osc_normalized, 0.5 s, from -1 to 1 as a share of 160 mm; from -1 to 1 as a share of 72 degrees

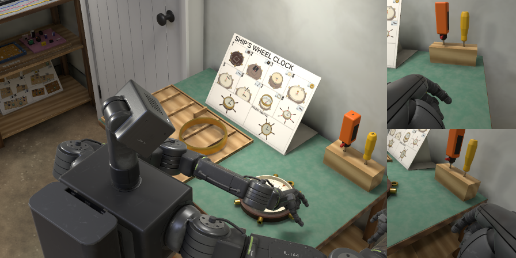R 557 -444 889, -15 45 -88, 95 31 0, 46, tips 12 0 105, 13 79 106, 5 37 62, -8 34 55, -18 33 50. L 496 -258 888, 19 -61 -77, -95 -30 0, 45, tips 13 0 104, 13 -79 105, 6 -37 62, -9 -33 55, -18 -33 50. Base. Camera -530 -652 2054, 61 48 -63, 61 -79 -1

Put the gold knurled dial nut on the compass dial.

[0.000, 0.000, 0.000, 0.000, 0.000, 0.000, -0.13, 0.000, 0.000, 0.000, 0.000, 0.000, 0.000, 0.000, 0.000, 0.000, 0.000, 0.000, 0.000, 0.000, 0.000, 0.000, 0.000, 0.000, 0.000, 0.000, 0.000, 0.000, -0.50, 0.000, 0.058, -0.001, -0.001, -0.065, -0.006, 0.000, 0.000, 0.000, 0.000, 0.000, 0.000, 0.000, 0.000, 0.000, 0.000, 0.000, 0.000]
